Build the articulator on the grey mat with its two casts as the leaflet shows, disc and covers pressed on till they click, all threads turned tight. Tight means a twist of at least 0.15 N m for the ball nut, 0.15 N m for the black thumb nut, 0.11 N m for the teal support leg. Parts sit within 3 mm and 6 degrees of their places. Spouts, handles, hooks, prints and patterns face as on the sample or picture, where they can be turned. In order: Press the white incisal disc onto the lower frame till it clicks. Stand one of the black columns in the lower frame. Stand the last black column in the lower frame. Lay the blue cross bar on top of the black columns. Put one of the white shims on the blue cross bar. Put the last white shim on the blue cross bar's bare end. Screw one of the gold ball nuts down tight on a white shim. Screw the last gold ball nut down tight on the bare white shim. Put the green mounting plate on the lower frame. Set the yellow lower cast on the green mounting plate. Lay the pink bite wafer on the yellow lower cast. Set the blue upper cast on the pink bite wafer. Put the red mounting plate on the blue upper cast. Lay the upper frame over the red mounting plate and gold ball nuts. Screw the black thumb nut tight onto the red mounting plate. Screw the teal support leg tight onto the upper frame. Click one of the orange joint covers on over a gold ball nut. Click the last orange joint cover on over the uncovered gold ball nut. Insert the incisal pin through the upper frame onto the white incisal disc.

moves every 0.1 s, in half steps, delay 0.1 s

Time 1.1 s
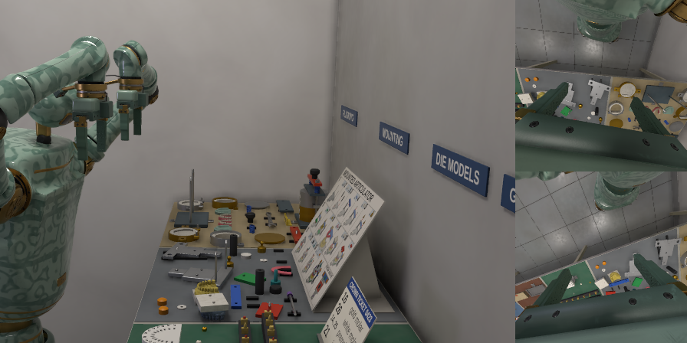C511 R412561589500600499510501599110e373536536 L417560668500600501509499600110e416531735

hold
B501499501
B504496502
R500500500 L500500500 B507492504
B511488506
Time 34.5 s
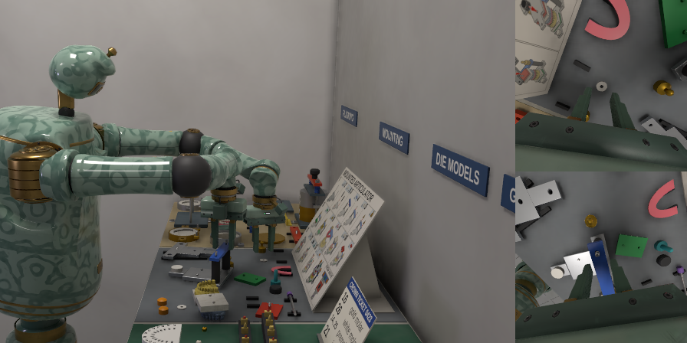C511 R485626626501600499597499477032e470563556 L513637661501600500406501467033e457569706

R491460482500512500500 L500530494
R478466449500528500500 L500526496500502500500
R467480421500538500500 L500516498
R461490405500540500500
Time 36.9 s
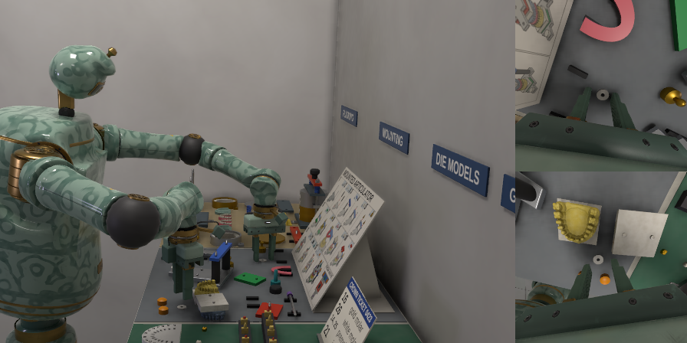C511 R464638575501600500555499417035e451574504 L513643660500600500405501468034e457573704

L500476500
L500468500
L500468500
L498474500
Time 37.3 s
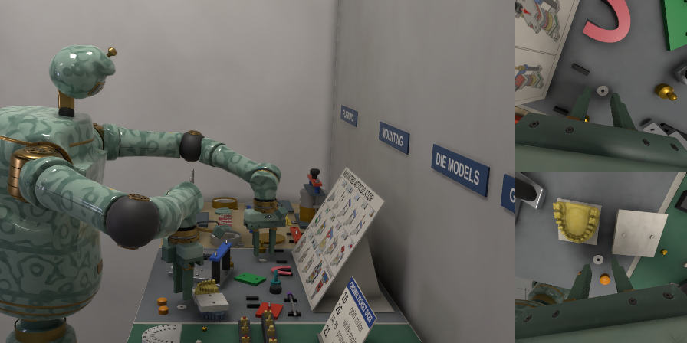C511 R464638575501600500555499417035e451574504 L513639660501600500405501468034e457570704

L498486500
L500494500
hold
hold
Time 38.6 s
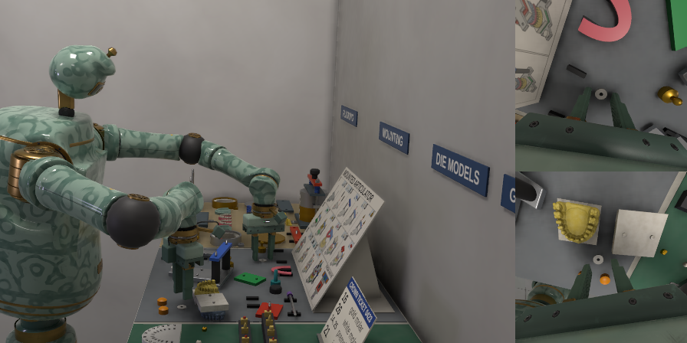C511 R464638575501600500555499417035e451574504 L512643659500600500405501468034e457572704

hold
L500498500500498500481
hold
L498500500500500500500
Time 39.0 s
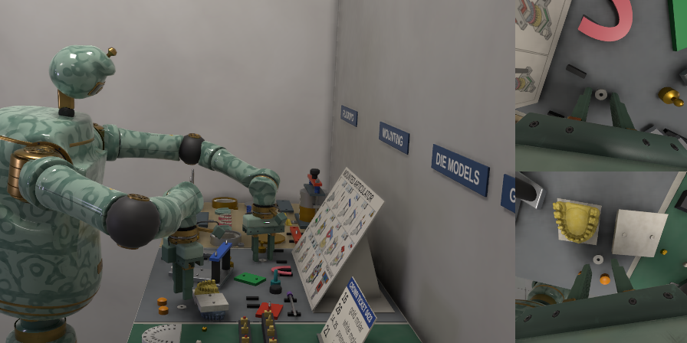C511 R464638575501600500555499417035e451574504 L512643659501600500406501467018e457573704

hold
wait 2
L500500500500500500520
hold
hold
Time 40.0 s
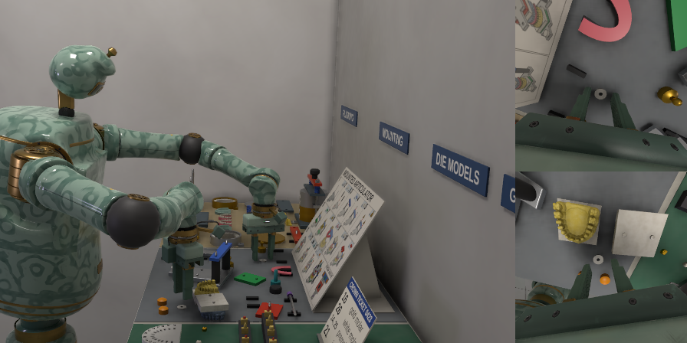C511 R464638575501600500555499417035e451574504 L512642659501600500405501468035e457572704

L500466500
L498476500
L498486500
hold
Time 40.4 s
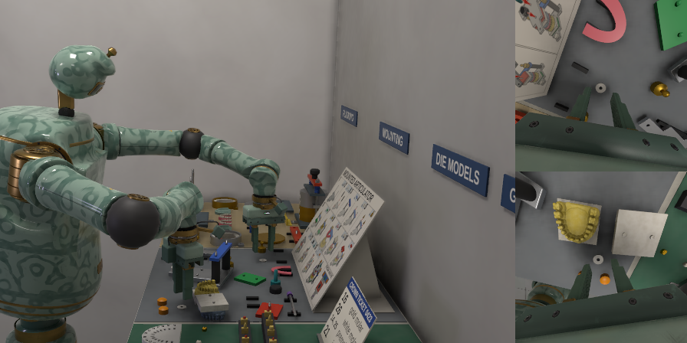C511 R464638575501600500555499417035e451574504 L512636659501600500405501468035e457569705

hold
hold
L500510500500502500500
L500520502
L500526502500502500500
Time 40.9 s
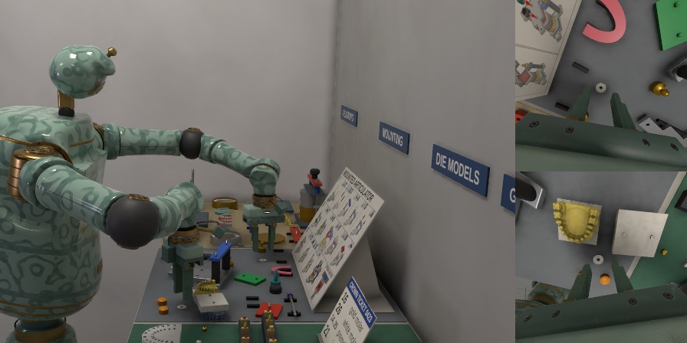C511 R464638575501600500555499417035e451574504 L512637659501600500405501468035e457569705

L500526500
L498522500
L498514500
L500506500
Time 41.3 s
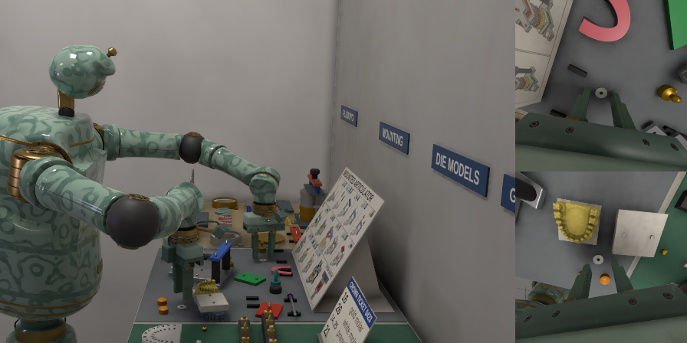C511 R464638575501600500555499417035e451574504 L512642659500600500405500469035e457572704

hold
hold
L498500500500500500481
hold
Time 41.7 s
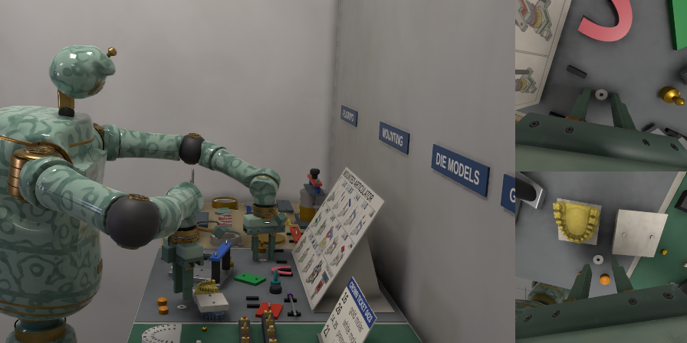C511 R464638575501600500555499417035e451574504 L513643659500600500405501469035e457572704

hold
L498508500500500500503
hold
hold
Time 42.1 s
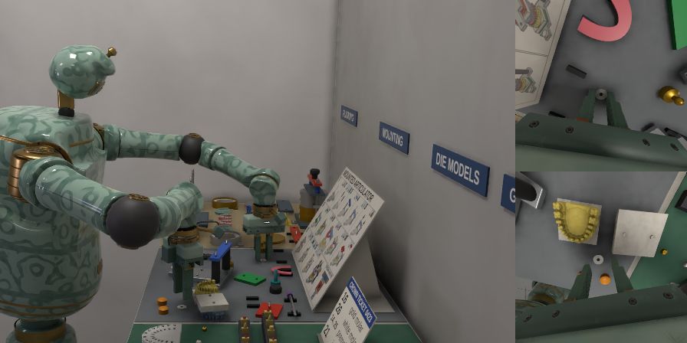C511 R464638575501600500555499417035e451574504 L512643659500600500405500469019e457572704

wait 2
L500500500500500500516
hold
L500496500
L498484500
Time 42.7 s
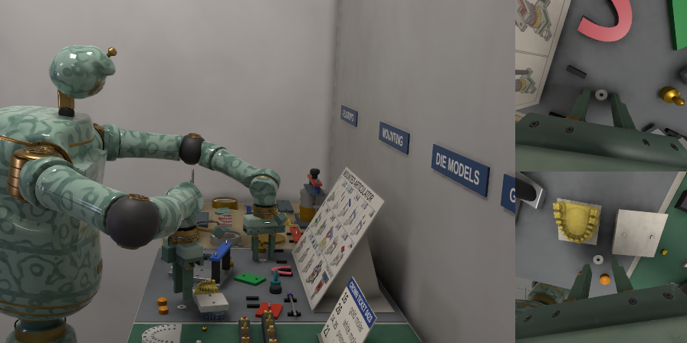C511 R464638575501600500555499417035e451574504 L513643659500600500405500469035e457573704

L498472500
L500470500
L500474500
L500484502
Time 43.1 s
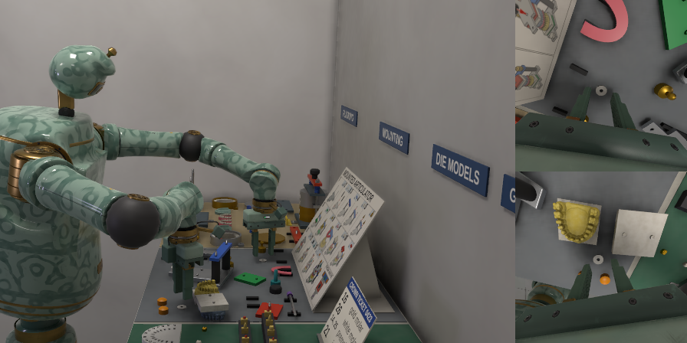C511 R464638575501600500555499417035e451574504 L513639659501600500405501469035e457570704

hold
L498498500
hold
hold
L500500500
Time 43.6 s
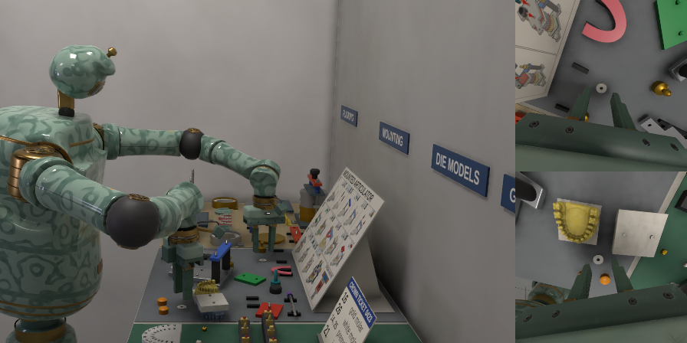C511 R464638575501600500555499417035e451574504 L512637659500600500405500469035e457569705

L500510500
L498520500500502502500
L498526500
L498526500
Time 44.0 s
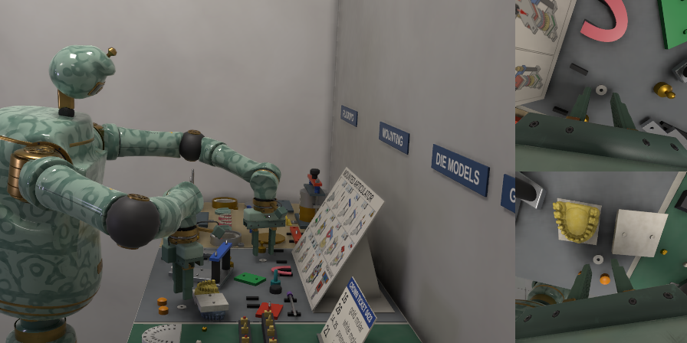C511 R464638575501600500555499417035e451574504 L513640659499600500405500470035e457570704

L498522500
L498514500
hold
L500502500
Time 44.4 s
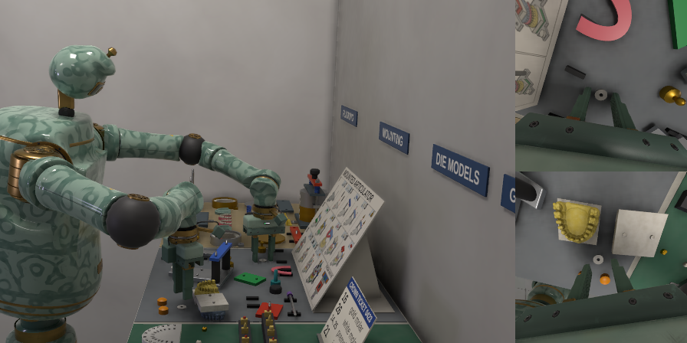C511 R464638575501600500555499417035e451574504 L512644659500600500405500470035e457573703

hold
L498502500500500500481
hold
hold
hold
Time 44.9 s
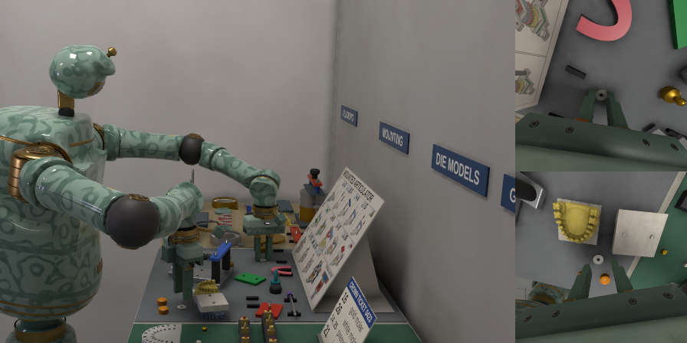C511 R464638575501600500555499417035e451574504 L512644659500600500405500470019e457573704

hold
L498502500500500500495
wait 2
L496486498
L492466492
L481446477
L465434463
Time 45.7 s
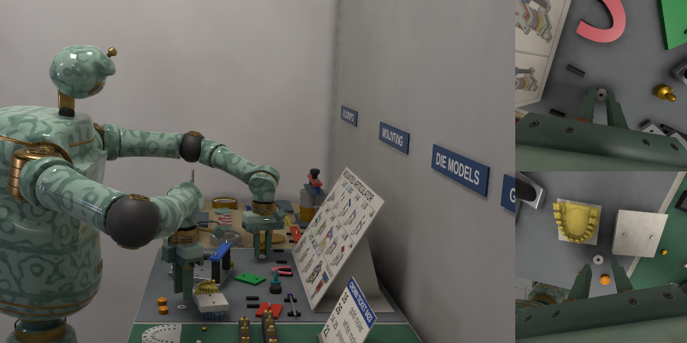C511 R465638575501600500555499417035e451574504 L511639658500600500405500469019e457571704

L457428455
L454428452
L450434448
L446442442
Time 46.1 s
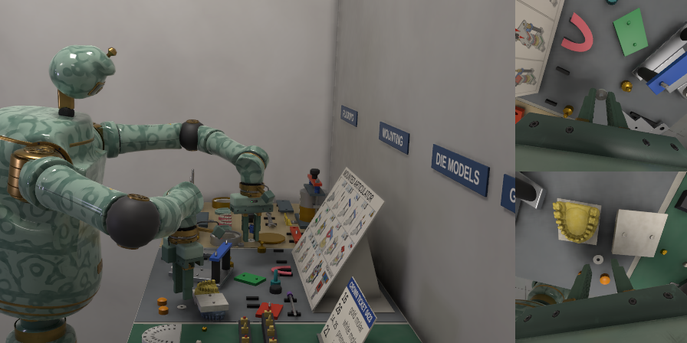C511 R464638575501600500555499417035e451574504 L502625648500600501405501470019e457562705

L440460436
L440478438
L457494455
L475506473
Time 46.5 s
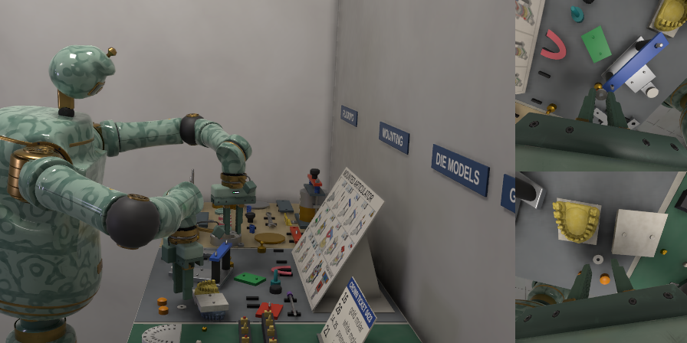C511 R464638575501600500555499417035e451574504 L489617636500600501405500470019e458557701

L488508490
L494504496
hold
L498500500500502500500
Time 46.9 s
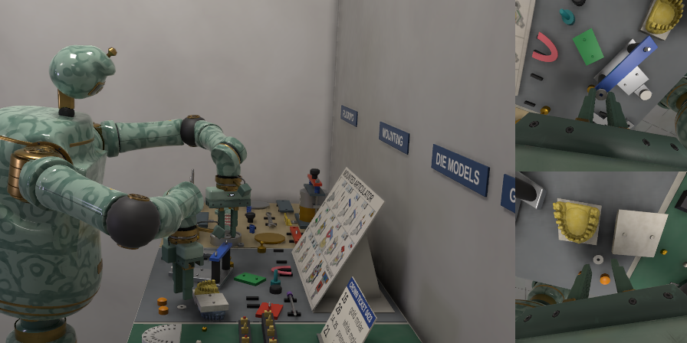C511 R464638575501600500555499417035e451574504 L487619633500600501405500470019e459558699

hold
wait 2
L498502500
L496508500
L496510500
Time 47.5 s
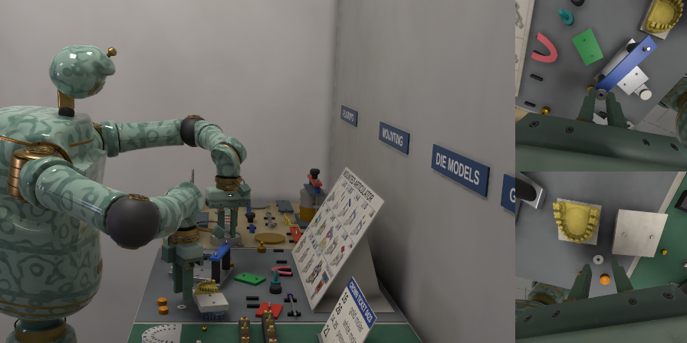C511 R464638575501600500555499417035e451574504 L487619633500600501405500470019e459558699

L498508500
L500508500
L500510500
L498510500
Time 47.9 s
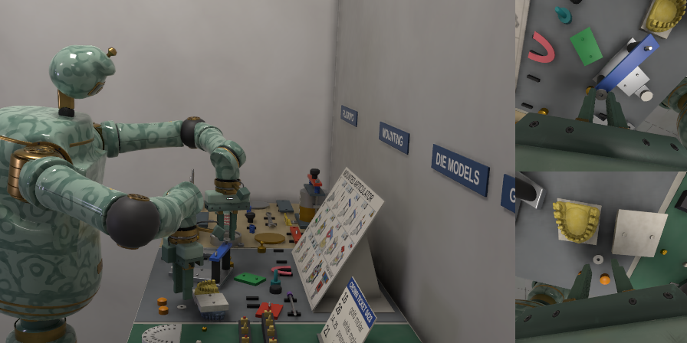C511 R464638575501600500555499417035e451574504 L487621633500600501404500470019e459560699

L498508500
L500508500
L500508500
L498506500
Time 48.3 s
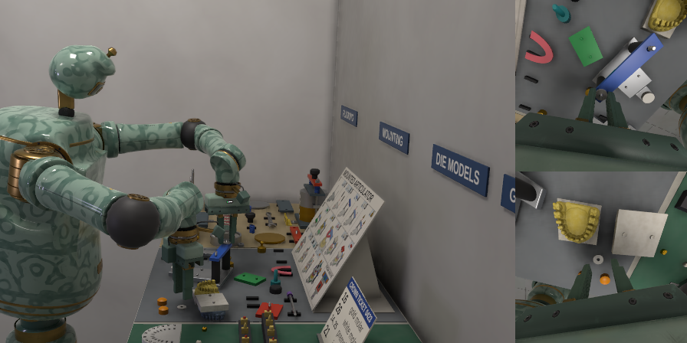C511 R464638575501600500555499417035e451574504 L487623633500600501405500470019e459561699

hold
hold
L500500500
hold
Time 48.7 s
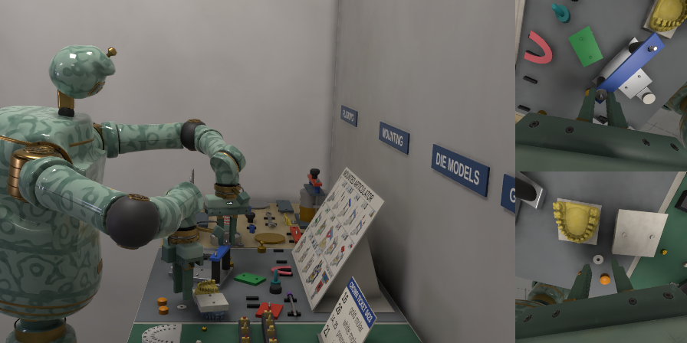C511 R464638575501600500555499417035e451574504 L487624633500600501405500470019e459561699

hold
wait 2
L498500500500500500510
hold
hold
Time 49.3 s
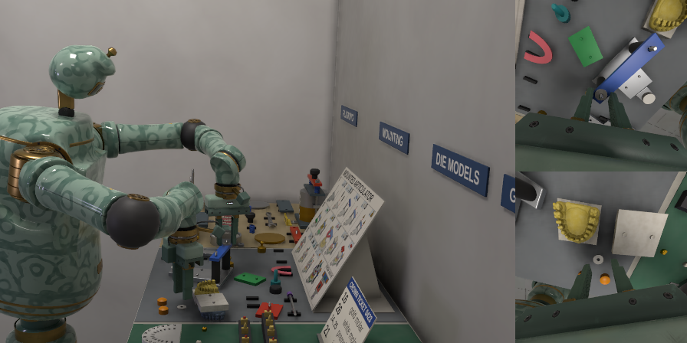C511 R464638575501600500555499417035e451574504 L487624633500600501405500470029e459561699

hold
R498504502 L500490500
R496516504 L500474500498500498500
R494526504 L499468518494500496504
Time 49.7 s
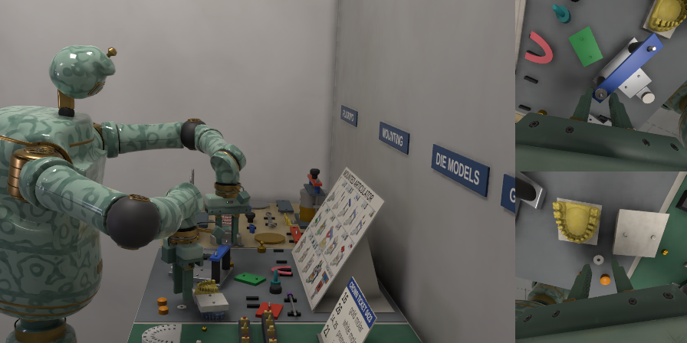C511 R464639575501600500555499417035e451574504 L487623633500600501404500470029e459561699

R494532504 L502480554486500496500
R496528506500502502500 L505508576480498495504
R498522504 L503542576480498495500
R500512500 L502558560484500495500
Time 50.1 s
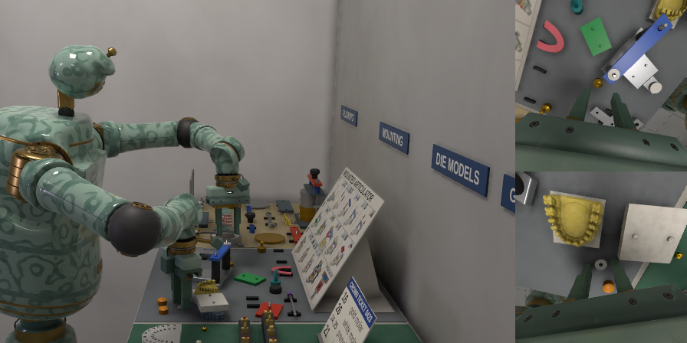C511 R463645576500600499555500416035e451578506 L488622645504599489405500470037e454561712

R500506498 L503548540488500496500
L501530524492500498500
hold
L500502502500500500503
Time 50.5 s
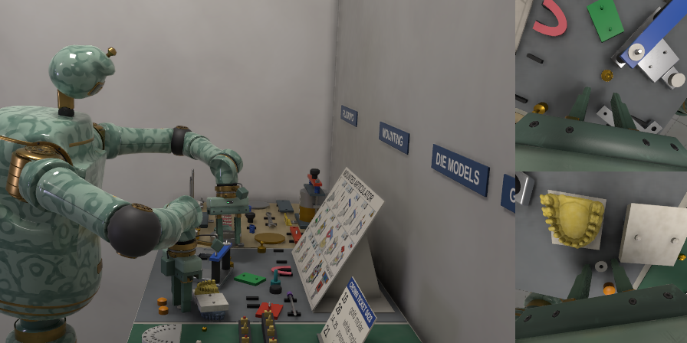C511 R463646576500600500555500416035e451579506 L488631653506598481405500470037e446569724

hold
R500502498500500500481
hold
R498502500
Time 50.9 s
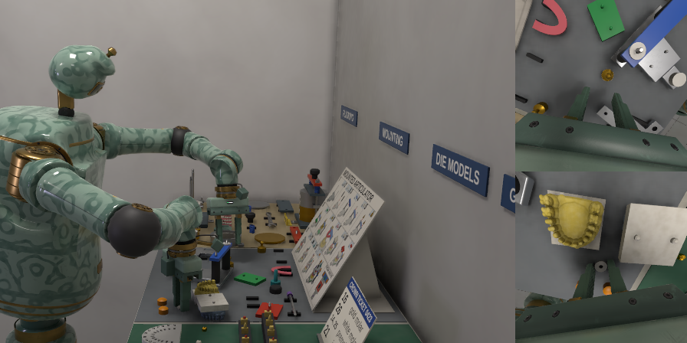C511 R463646576500600499555500416019e451579506 L488631653506598481405500470040e446570724

hold
hold
R498502500500500500495
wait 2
R500486502
R504466508500498500500
R511444522500494500500
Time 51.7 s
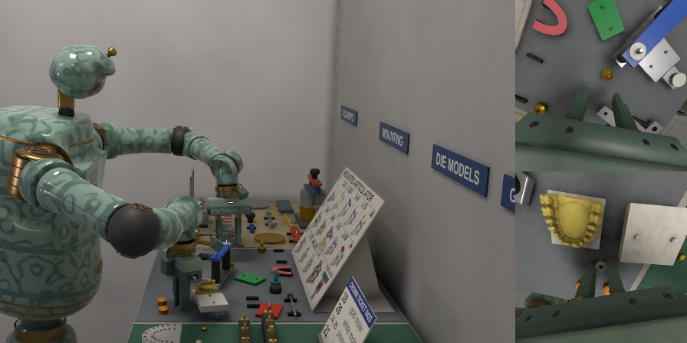C511 R464645576500600500555500416019e451578506 L488631653506598481405500470040e446570724

R521430539500492500500
R526426551500492500500
R532428559500490500500
R536438565500490500500
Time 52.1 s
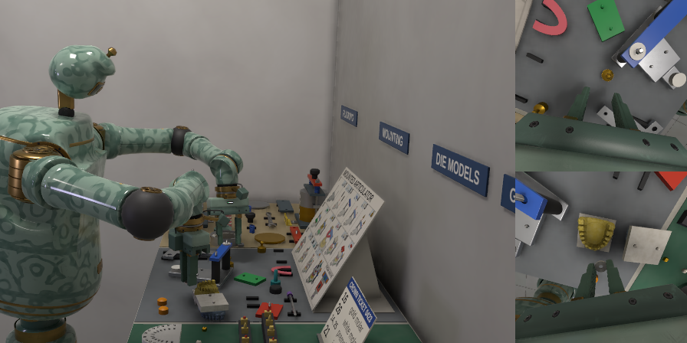C511 R468631584500600499559500419019e457571512 L488631653506598481405500470040e446569724

R540450573500490500500
R543468577500490498500
R542482575500492498500
R532494557502494498500
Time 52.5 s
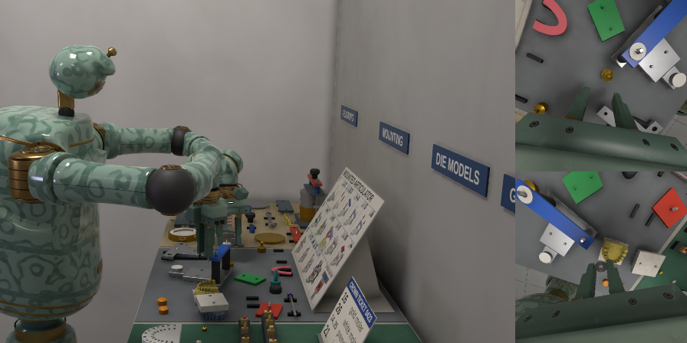C511 R477620599500600499565499424019e465564528 L488631653506598481405500470040e446569724

R521500537502496498500
R509502518
R504500506
hold
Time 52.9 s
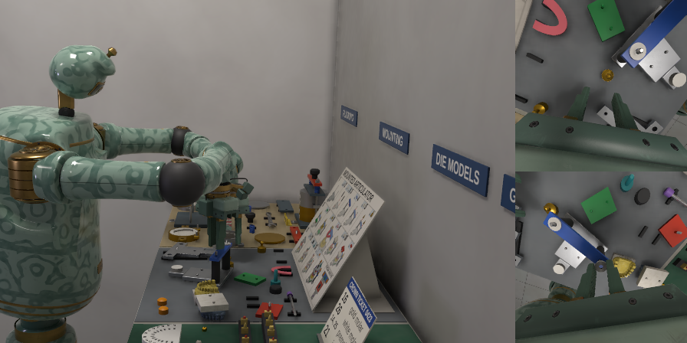C511 R482620608501600499567499426019e468563537 L488631653506598481405500470040e446569724

hold
hold
R498502500
R496506500
R494510500498500502500
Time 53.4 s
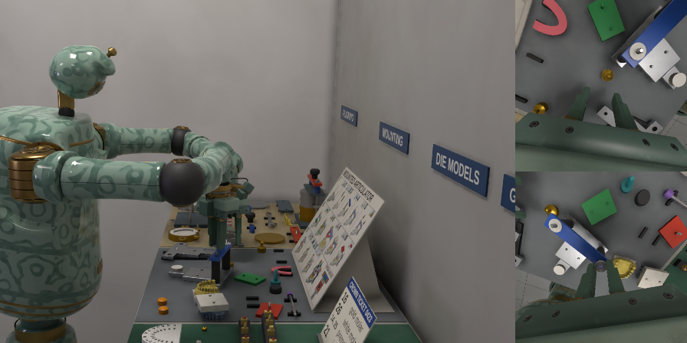C511 R482620608501600499567499426019e468563538 L488631653506598481405500470040e446569724

R496510500
R498510500
R498510500
R498510500
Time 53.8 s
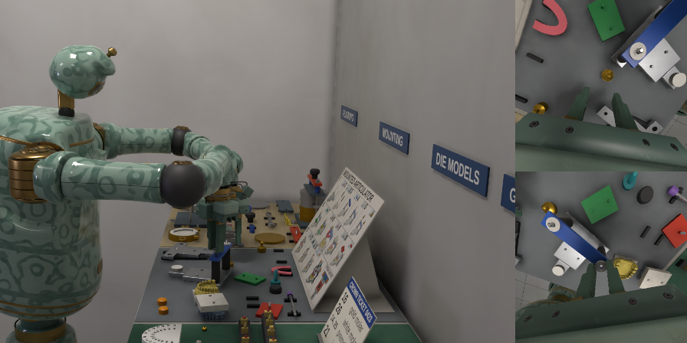C511 R481622608500600498567499426019e468564538 L488631653506598481405500470040e446569724

R498510500
R500510500
R500508500
R500508500
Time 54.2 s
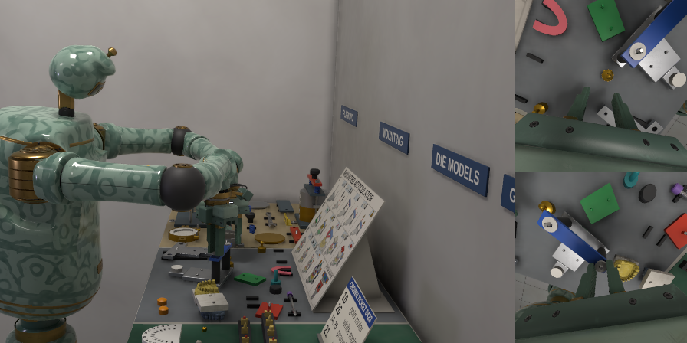C511 R481625608500600498567499426019e468566538 L488631653506598481405500470040e446569724

R500506498
hold
hold
R500500500
